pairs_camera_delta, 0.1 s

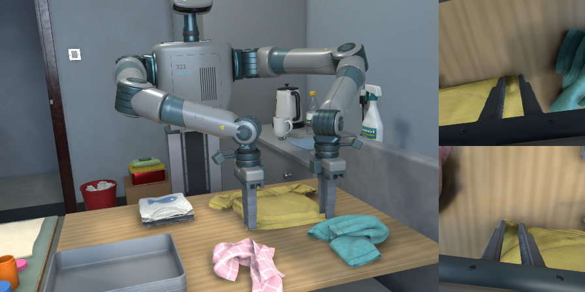R 84 210 1119, 5 97 23, -21 -21 95, 26. L 306 188 1162, 6 97 23, 21 21 -95, 27. Base. Camera 478, -5 -97 -23

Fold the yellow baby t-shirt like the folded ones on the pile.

R: position x=+0 y=+2 z=+0 rotation rx=+0.0 ry=+0.0 rz=+0.1 grip=-5 | L: position x=+0 y=+3 z=+2 rotation rx=+0.1 ry=+0.0 rz=+0.0 grip=-5 | base forward=+0 left=+0 turn_left=+0.0
